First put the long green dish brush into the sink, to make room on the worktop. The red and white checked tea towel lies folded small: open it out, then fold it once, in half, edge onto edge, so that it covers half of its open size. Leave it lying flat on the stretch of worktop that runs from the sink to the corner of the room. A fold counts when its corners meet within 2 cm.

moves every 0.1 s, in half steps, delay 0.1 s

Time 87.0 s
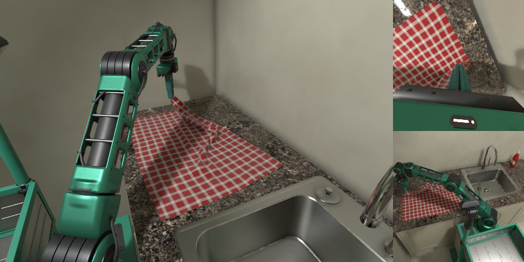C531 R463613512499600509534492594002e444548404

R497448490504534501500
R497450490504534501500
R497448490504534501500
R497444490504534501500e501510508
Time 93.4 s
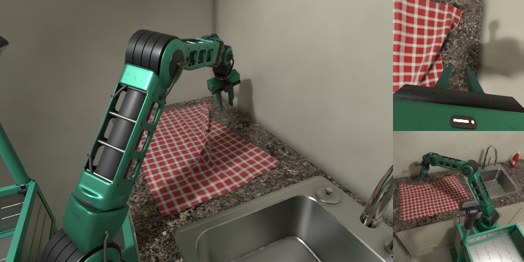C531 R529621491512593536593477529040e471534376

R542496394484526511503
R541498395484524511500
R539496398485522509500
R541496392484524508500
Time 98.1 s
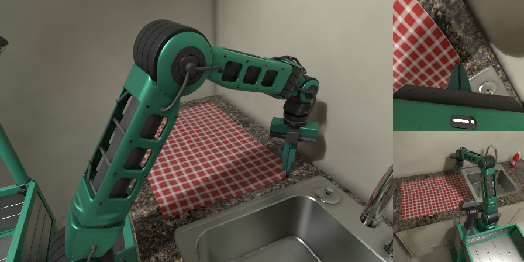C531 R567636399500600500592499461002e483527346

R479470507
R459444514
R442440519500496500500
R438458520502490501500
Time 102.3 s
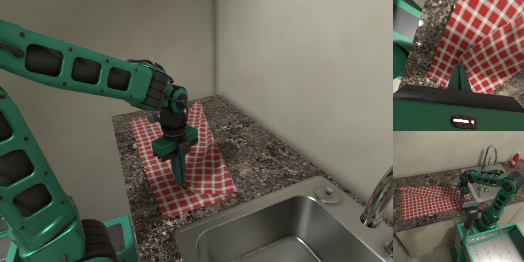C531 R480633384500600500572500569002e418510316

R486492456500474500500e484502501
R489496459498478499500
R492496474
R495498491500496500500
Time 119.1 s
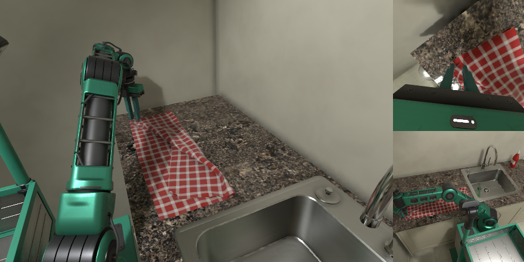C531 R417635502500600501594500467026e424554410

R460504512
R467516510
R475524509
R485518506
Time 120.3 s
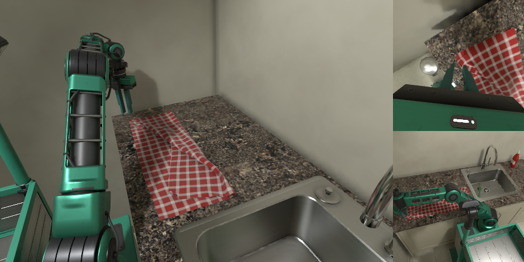C531 R412624495500600501597500478026e422545402

R547492404500474500500
R545494406500474500500
R548494403497474500503
R549496404497474500500
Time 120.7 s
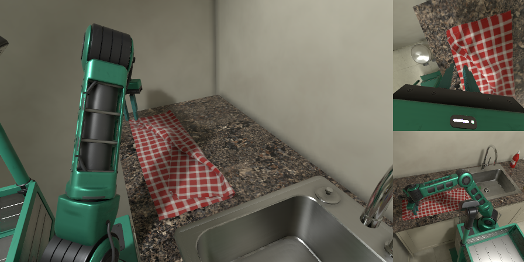C531 R423623474501600501600499497029e444530384

R548496406499474502500
R547494407499476502500
R550494407498476499503
R550494410498474499500e494466404
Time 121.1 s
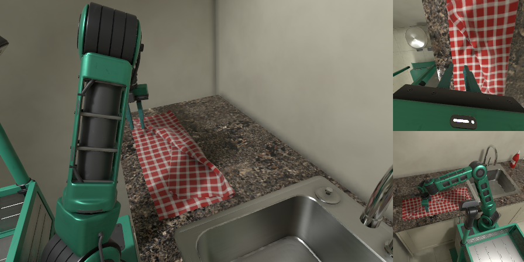C531 R434622453500600501599500517032e453520361

R552494407499474502500e460464398
R551494405499476502500e440470405
R548492406500476500500
R548492403500474500500
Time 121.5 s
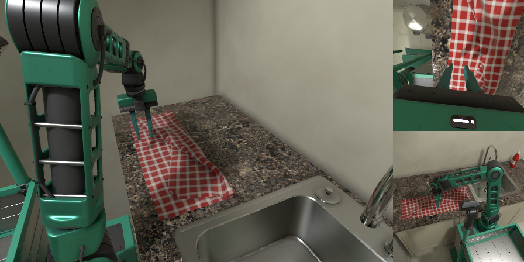C531 R446622434501600501594499535035e441511337

R548492406499474502504
R547492407499474502500
R547494404499472502505
R547496407498472499500
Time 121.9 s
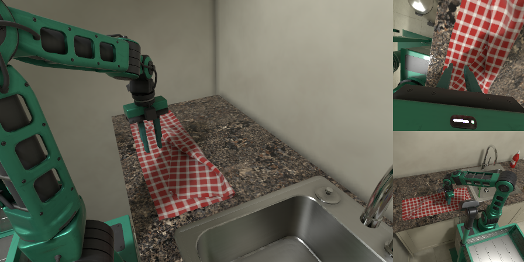C531 R457621413500600501585499553035e415510324

R549500404498474499500
R548508406498480499500
R548518408498488499500
R546530412
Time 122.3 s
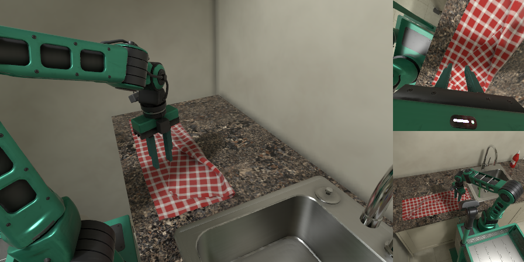C531 R468621392500600501573499568040e401513320

R544538418
R529526444
R510510477
hold
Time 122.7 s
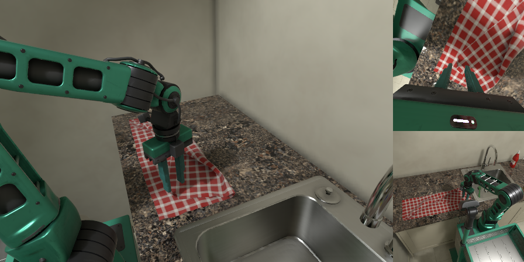C531 R477628376500600502572499569040e397514322

hold
hold
hold
hold
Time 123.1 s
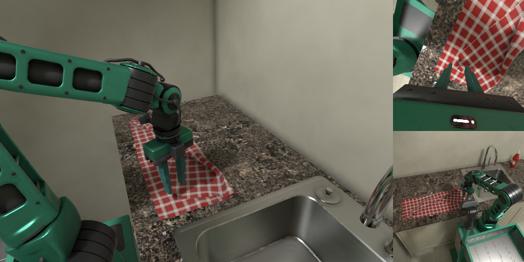C531 R477629376500600501572499569040e397514322

R490516500499494502494
R482536501499492502500
R486542502500494500500
R494534498
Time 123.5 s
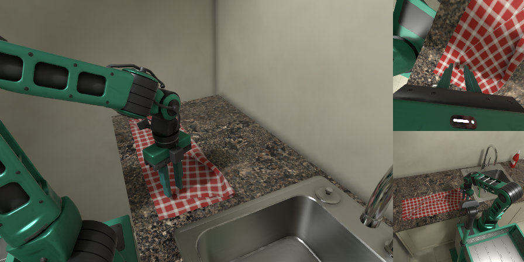C531 R475634376500600500569500572034e399513322

R497520498
hold
hold
R498496499500500500490
hold
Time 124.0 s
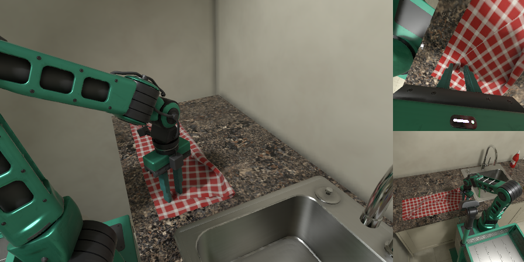C531 R475638376500600500569500572034e402513323

hold
hold
hold
hold
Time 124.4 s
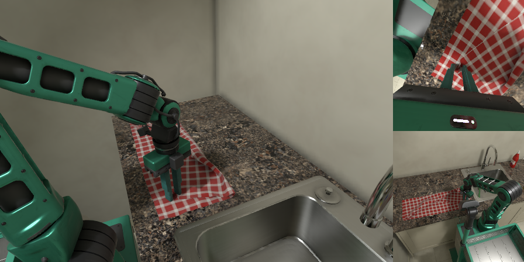C531 R475638376500600500569500572024e402513323

R498498499500500500488
hold
hold
R496496499500500500494
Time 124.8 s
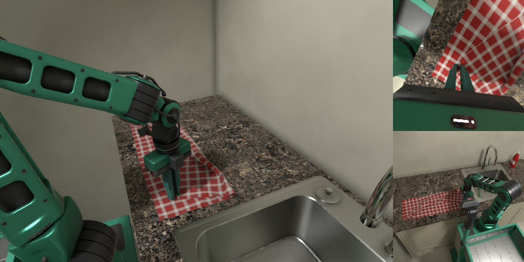C531 R475638376500600500569500572012e402512323

R496496499500500500494
R497498498500500500495
R498498499
hold
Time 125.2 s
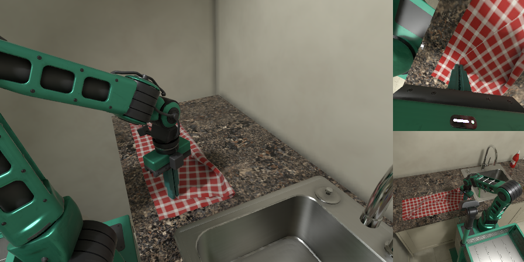C531 R475638376499600500569500573002e402513323

hold
hold
hold
hold
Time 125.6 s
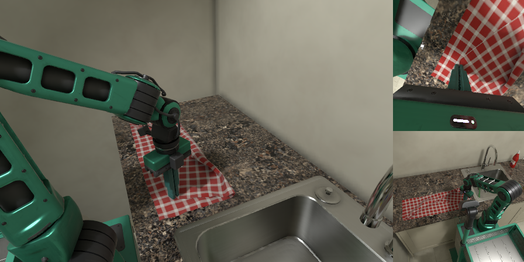C531 R475638376499600500569500573002e402512323

hold
hold
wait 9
R497496498
hold
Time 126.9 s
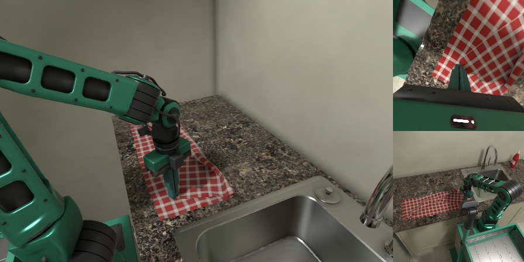C531 R475638376499600500569500573002e402512323

hold
hold
R502466491501496498500e510498510
R506436482500490500500
R507426472496482502500
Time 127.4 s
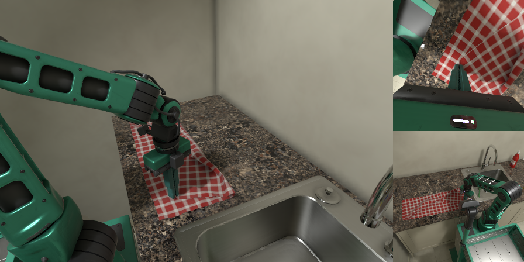C531 R475635375500600501568500573002e399513323

R506432466494478505500
R501442463494474508500
R496462459491470511500
R484502459489472511500
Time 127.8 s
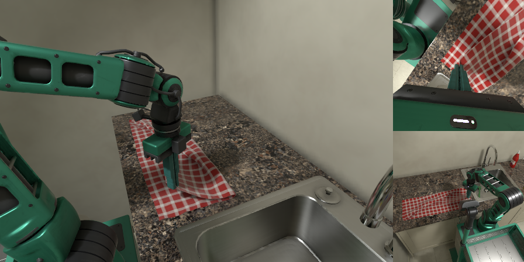C531 R477621369497600498555504583002e393515322

R473540466489476511500
R473554476491484508500
R478550486495494504500
R479548491498498503500
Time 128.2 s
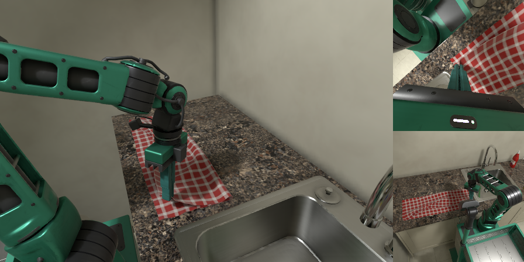C531 R473626362490599489539514591002e395514323

R481544492498498503500
R486526495
hold
hold
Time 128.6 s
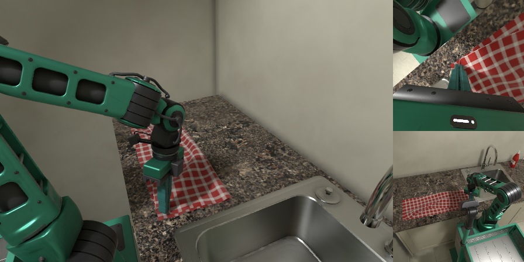C531 R470636360488598487538516591002e399513324

hold
hold
R497500490
R498500483500500500518
hold
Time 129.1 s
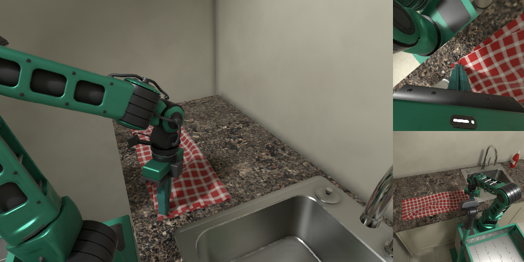C531 R470636359488598487538516591002e398514324

hold
hold
R497496498502500501500
R491494493507502511500
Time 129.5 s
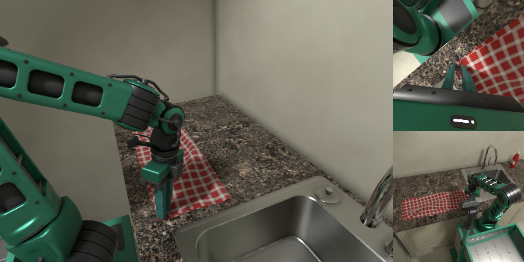C531 R470636358488598488538516591020e397514324

R484492488514502521500
R482492484519502525500
R481496482520502523500
R482506478520504520500
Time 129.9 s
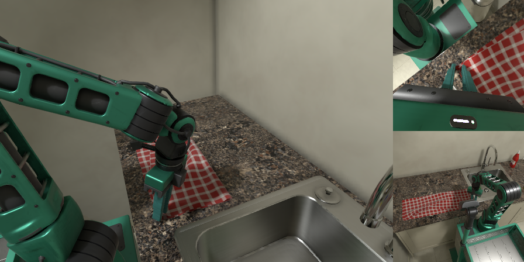C531 R467635356474596499537511592020e402513324

R486514476520504513500
R492510484512502507500
R494496495
R499464502
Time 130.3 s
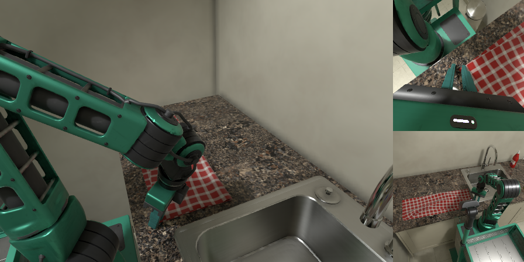C531 R465637352465593511538503592020e407512324

R498432509498502499500e505500504
R491428528498508499500
R482444549497514498504
R473464573494522498500
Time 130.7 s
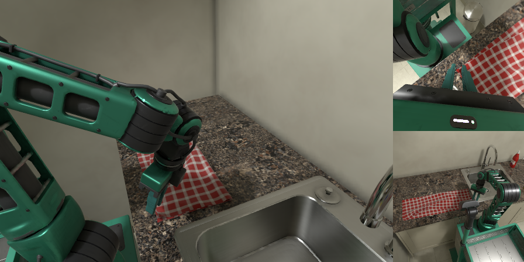C531 R464625357467594511542504591020e400513324

R466484593494530498507
R462494597494534498500
R460494600494534495500
R463496600494532495500
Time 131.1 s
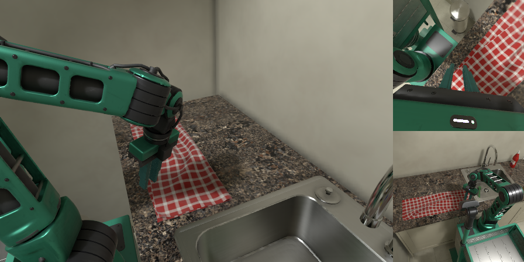C531 R457622376472595512561508579027e399513321

R461496602495534496505
R461494599495534496500
R460494600494534495500
R461496602495534494500e573486527
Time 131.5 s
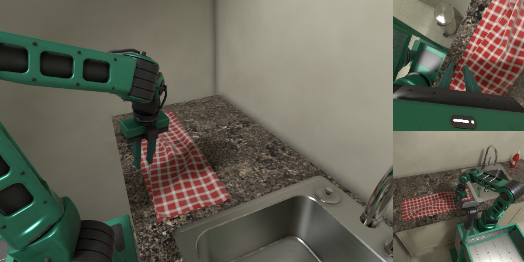C531 R450621398479597512579510561032e403512319

R463496600496534495505e581488533
R463494600495534496500
R461494599494532495500
R461494599495532494500
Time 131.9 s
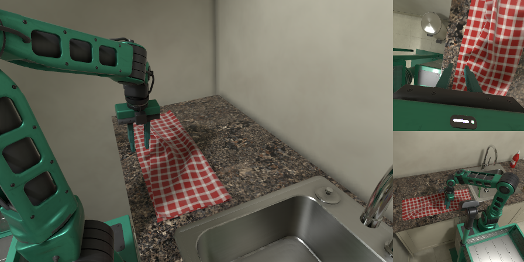C531 R443621419485598511592510539037e415510323

R460494600496534495505
R461494596496532495500
R461494596494532495500e632532610
R462494592494532495500e607544626
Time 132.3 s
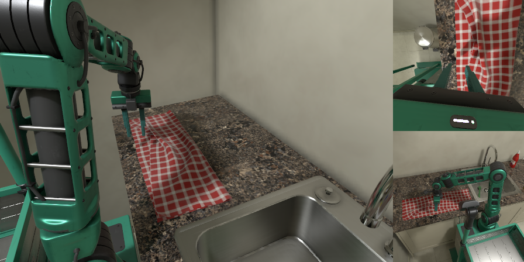C531 R435620441491599509599507515042e440511336

R462496592495532494505e574554639
R464496586495530494500e535554634
R466498580494526495500
R467498578494526495503
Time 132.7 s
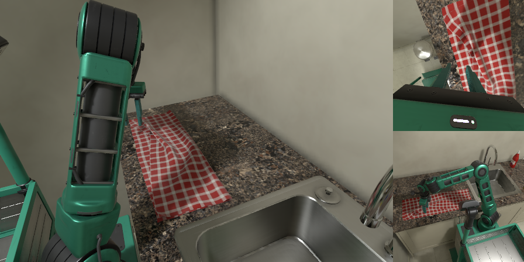C531 R428619460496600505600505492047e453520362

R467500578495528494500e456552608
R469504579496528495500
R469514579497518498500
R464520586498510496500
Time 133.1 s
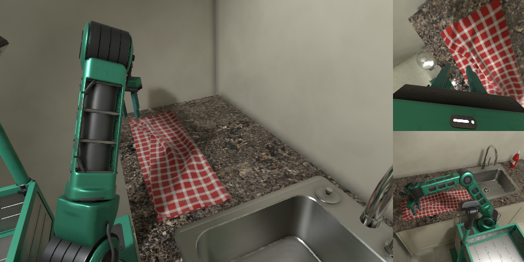C531 R422620477499600501596501472050e442530384

R464532589500504497500
R465538581
R482526549
R489508517
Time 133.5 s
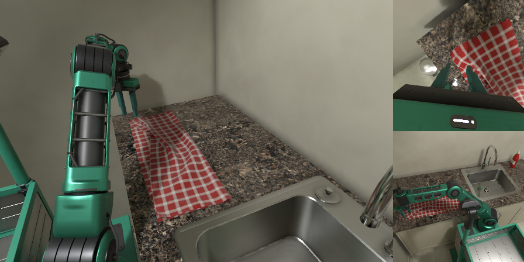C531 R415627495500600499595500469050e425544401

hold
hold
hold
hold
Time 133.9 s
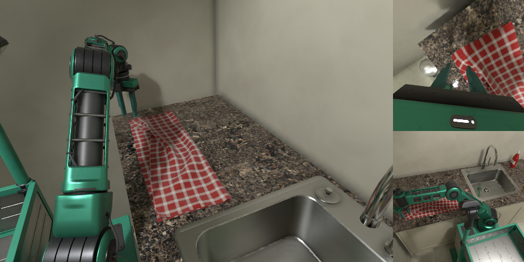C531 R414627496500600500595500469050e423546403

hold
R500500500
hold
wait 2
R497510500500486500497
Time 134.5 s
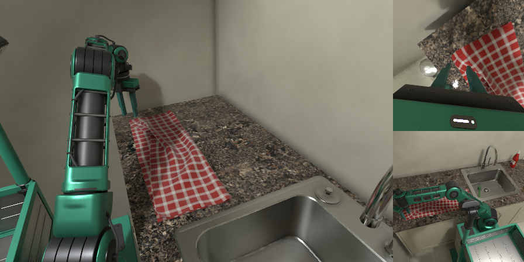C531 R415627496500600500595500469050e423546403

R497522500500472500495
R500526500502466501500
R498524499500466503500
R498522499500468503497
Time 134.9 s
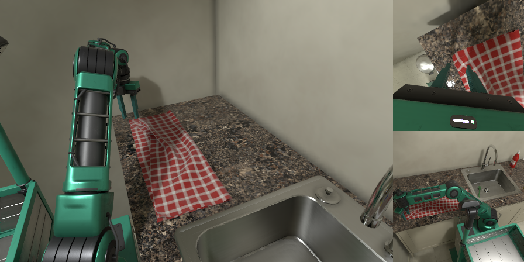C531 R415632496500600500599500486045e426545403

R496524499500472500500
R500524500500484500500
R497522500502496501487
R500512500502500501500
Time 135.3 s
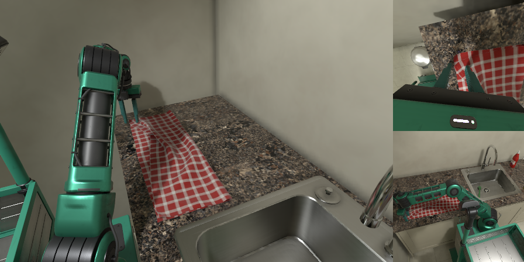C531 R415637496499600500600501506042e429545403

R501502498500500500490
R506502499500500500490
R509502502500500500491
R513502500500500500491
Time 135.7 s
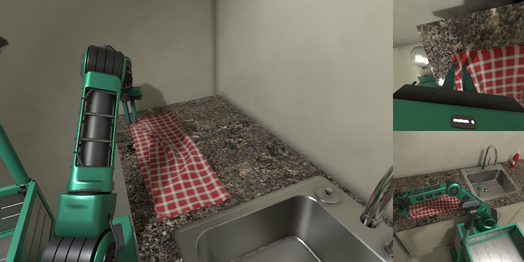C531 R415638496498600500600502506019e431545403

R513502500500500500495
R514502501498500499495
R513502500
R508502499
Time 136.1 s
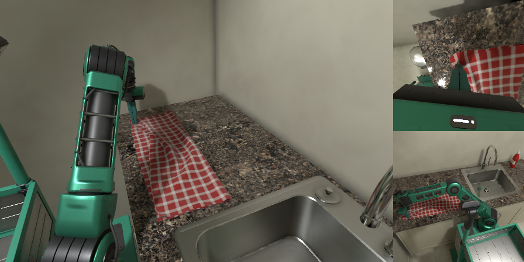C531 R418638496498600500600502506000e432545403

R506502499
hold
hold
hold
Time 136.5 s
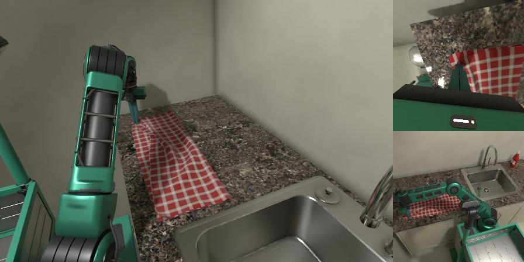C531 R420638496498600500600502506000e432545403

R500482500501504498518
R497460500501510498540
R490452500501520498540
R489460501500526497540
R492474501500518497530
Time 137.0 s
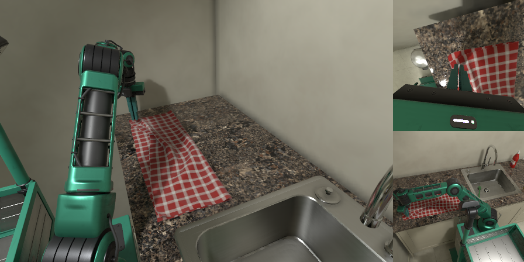C531 R419632497499600501600501498020e429544402

R496492499498506499500
hold
hold
hold
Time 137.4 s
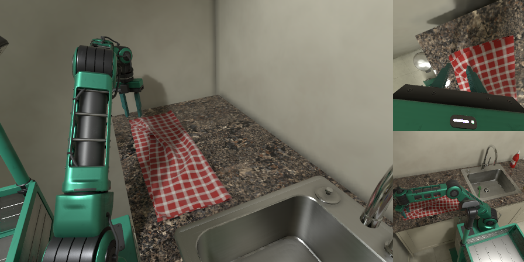C531 R418629497500600500599500490050e426545402

hold
hold
R492512497500514500500
R489526494502528501503e538520519
R489532494502532501500
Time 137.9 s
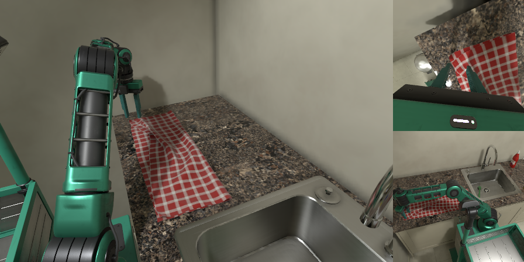C531 R417631496500600500599500483050e426545402

R491530495502530501500
R492526497500518500500
R496522499500506500483
R497514498
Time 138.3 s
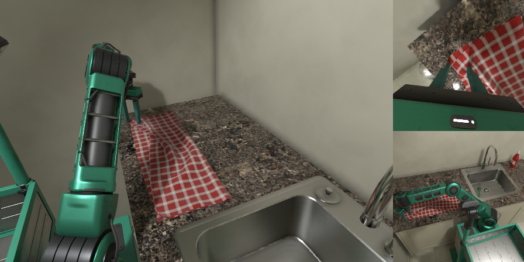C531 R416637496499600501594501466053e432547405

R502506497500500500465
R505502496
R512502494500500500490
R515502494500500500490
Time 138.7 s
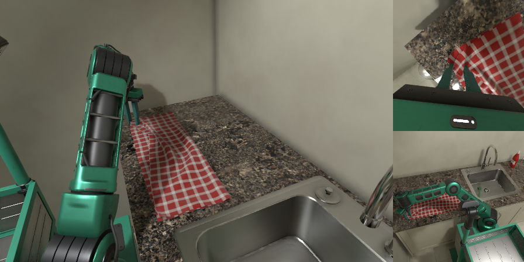C531 R418639495499600501594501466020e434547405

R516502492499500502491
R516502492500500500490
R515502494500500500490
R508502496500498500495
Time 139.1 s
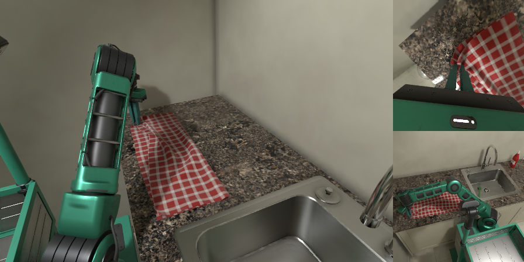C531 R421638494499600501594501466009e437546403

R505502496500498500495
R500502497500500500490
R498502499500500500490
R498502499500500500495
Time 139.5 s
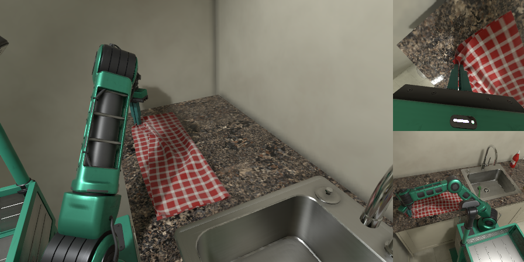C531 R422638493499600501594501466004e438546403

hold
hold
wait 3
R496500499500500500521
R492498501500500500540
